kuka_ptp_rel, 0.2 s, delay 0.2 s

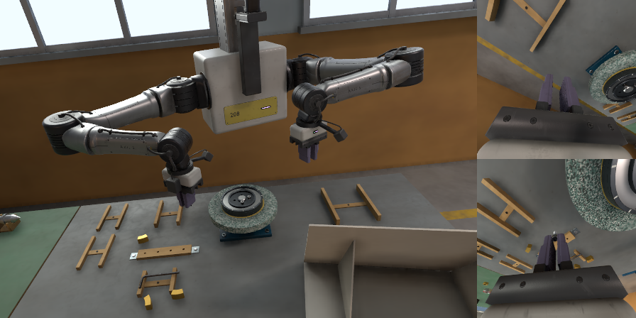R joints 91 73 -96 133 86 -86 109, 368 -318 120, 0 0 -100, 75 66 0, 8. L joints 101 27 -96 120 98 -85 -75, 400 50 179, 0 1 -100, 21 -98 -1, 16. Torso joints 280. Base. Camera 1073 -371 627, -83 26 -49, 34 94 -9

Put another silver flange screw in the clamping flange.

R: PTP_REL {A1 0.38, A2 -7.85, A3 1.06, A4 -2.69, A5 1.31, A6 -0.71, A7 -0.43}
R: GRIP(0.0)
L: PTP_REL {A1 -0.06, A2 0.01, A3 -0.05, A4 0.07, A5 -0.07, A6 0.04, A7 0.06}
